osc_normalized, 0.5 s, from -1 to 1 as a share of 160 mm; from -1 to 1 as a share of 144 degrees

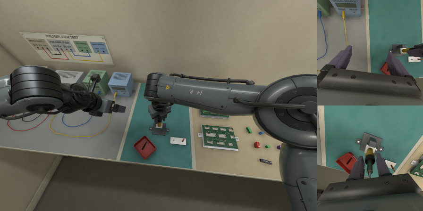R 522 34 132, 0 0 -100, 50 -86 0, 34. L 511 247 233, 49 -10 -86, -20 -98 0, 94. Camera 232 8 665, 58 6 -81, 11 -99 0

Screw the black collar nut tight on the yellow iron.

[0.001, 0.003, 0.000, 0.000, 0.001, 0.000, 1.00, 0.000, 0.000, 0.000, 0.000, 0.000, 0.000, -0.99]
